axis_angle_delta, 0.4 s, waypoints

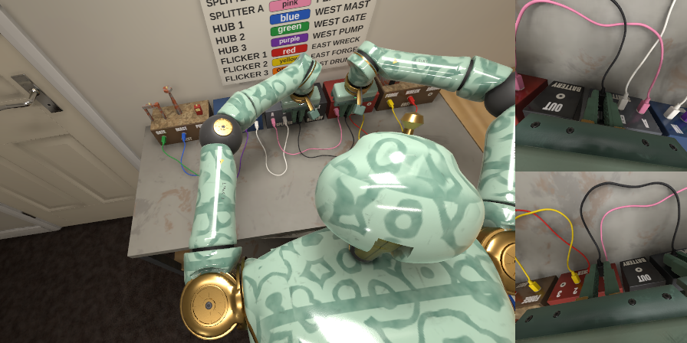R 627 -163 84, 17 -1 -99, 1 100 0, 11. L 662 -18 54, 16 1 -99, 0 100 1, 11. Base. Camera 96 128 692, 51 2 -86, -13 -99 -9

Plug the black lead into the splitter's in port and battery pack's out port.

right position: 0.0 0.0 0.0; gripper: 0.0
left position: 0.6 -0.1 0.1; rotation: -0.73 -0.50 0.47 0.7; gripper: 0.0
base: 0.0 0.0 0.0
